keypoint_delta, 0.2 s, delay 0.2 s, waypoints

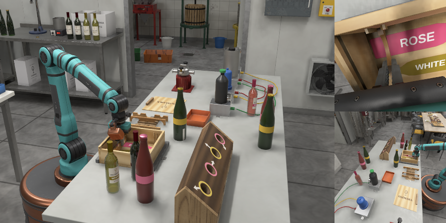R -252 902 1653, 0 100 0, 97 0 -26, 8. Base. Camera 938, 0 40 92, 100 0 0

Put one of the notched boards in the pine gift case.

R501501499485501504511501498 B500500500
